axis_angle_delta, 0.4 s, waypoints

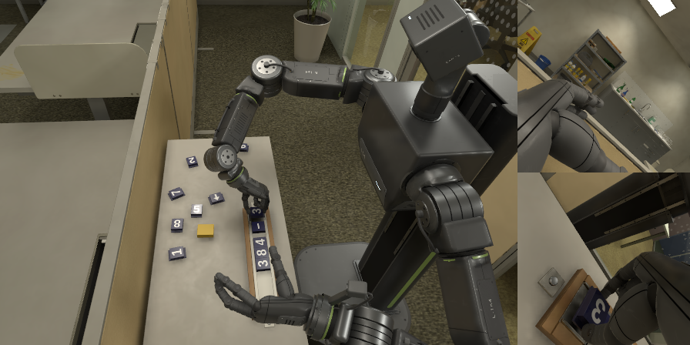R 417 -19 37, 0 34 -94, -100 0 0, 20, tips 12 16 104, 12 61 106, 6 37 56, -8 34 50, -18 34 45. L 478 312 338, 45 -89 3, -89 -45 -5, 81, tips 13 10 103, 18 -89 104, 3 -89 105, -11 -90 102, -24 -88 86. Base. Camera 510 568 829, -11 -68 -73, -99 11 4

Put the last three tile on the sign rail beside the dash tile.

right position: -0.1 0.0 -0.9; rotation: 0.99 -0.04 0.13 0.3; gripper: 2.1; thumb: 0.0 -0.1 0.0; index: 0.0 0.1 0.0; middle: 0.0 0.0 0.0; ring: 0.0 -0.1 0.1; little: 0.0 0.0 0.0
left position: 0.0 0.0 0.0; rotation: 0.70 -0.71 -0.03 0.1
base: 0.0 0.0 0.0
